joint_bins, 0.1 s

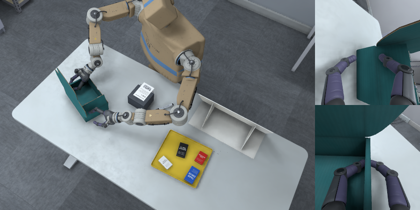R joints 102 11 -114 85 -48 -43 -115, 630 -114 33, 81 3 -58, 4 -100 0, 3, tips 0 -10 144, 0 9 145. L joints 81 45 -86 87 -19 2 -122, 617 156 68, 61 -67 -43, 2 -53 85, 55, tips 0 36 146, 0 -35 146. Torso joints 314. Base. Camera 850 1020 1602, -33 -41 -85, -83 55 5

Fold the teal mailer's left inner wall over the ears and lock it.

128 128 128 128 128 128 128 0 128 128 128 128 128 128 136 121 126 133 116 110 132 115 128 128 128 128 128 128 128 128 128 128
